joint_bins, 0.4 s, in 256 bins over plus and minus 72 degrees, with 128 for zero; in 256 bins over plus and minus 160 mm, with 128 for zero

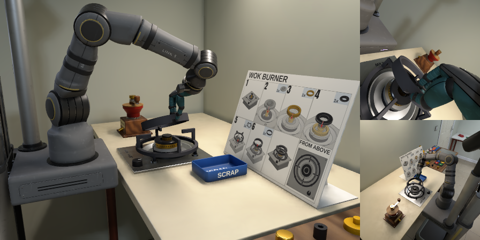R joints 69 28 55 101 18 85 -121, 385 -39 1010, -3 15 -99, -22 96 15, 2, tips 14 33 103, 18 47 106, 4 47 106. Torso joints 543. Base. Camera 31 -932 1222, 37 90 -23, 92 -38 -1

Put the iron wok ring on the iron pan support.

125 145 123 123 125 129 124 0 128 128 128 128 128 128 128 128 128 128 128 128 128
